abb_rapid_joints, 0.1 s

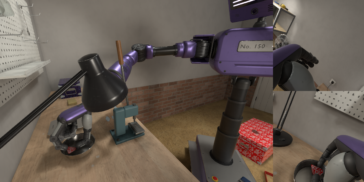R joints 89 75 -111 72 -141 21 -97, 872 -956 28, 38 -1 -93, 76 -57 31, 14, tips 29 54 196, 30 110 198, 11 77 117, -17 73 104, -38 71 94. L joints 81 28 -38 120 -130 78 -69, 725 3 660, 24 -90 -35, -97 -23 -8, 168, tips 26 19 216, 37 -182 218, 7 -183 219, -22 -184 213, -49 -181 180. Torso joints 504. Camera 1214 -529 459, -90 -29 -32, -30 95 -1
T_ROB_R: MoveAbsJ [88.5,74.5,-111.1,72.2,-141.3,20.7,-97.2], vmax, fine, tool0;
T_ROB_R: g_MoveTo 14.1;
T_ROB_R: Set_thumb [29.2,53.5,195.6];
T_ROB_R: Set_index [29.6,110.2,198.0];
T_ROB_R: Set_middle [11.0,77.4,116.9];
T_ROB_R: Set_ring [-17.4,73.2,103.7];
T_ROB_R: Set_little [-37.9,70.7,93.9];
T_ROB_L: MoveAbsJ [80.9,28.2,-38.3,120.2,-129.9,77.7,-68.9], vmax, fine, tool0;
T_ROB_L: g_MoveTo 168.0;
T_ROB_L: Set_thumb [26.4,18.5,216.2];
T_ROB_L: Set_index [36.8,-182.4,218.3];
T_ROB_L: Set_middle [7.0,-182.9,219.3];
T_ROB_L: Set_ring [-21.9,-184.0,212.7];
T_ROB_L: Set_little [-49.0,-180.8,180.0];
Set_torso [504.3];

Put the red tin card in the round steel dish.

T_ROB_R: MoveAbsJ [88.6,74.4,-111.3,72.0,-141.0,20.6,-97.4], vmax, fine, tool0;
T_ROB_R: g_MoveTo 0.0;
T_ROB_R: Set_thumb [29.5,56.7,194.5];
T_ROB_R: Set_index [30.8,106.8,196.5];
T_ROB_R: Set_middle [11.0,77.4,117.1];
T_ROB_R: Set_ring [-17.5,73.1,103.6];
T_ROB_R: Set_little [-37.3,70.8,93.8];
T_ROB_L: Set_thumb [26.3,18.5,216.2];
T_ROB_L: Set_index [36.9,-182.3,218.3];
T_ROB_L: Set_little [-49.1,-180.7,180.0];
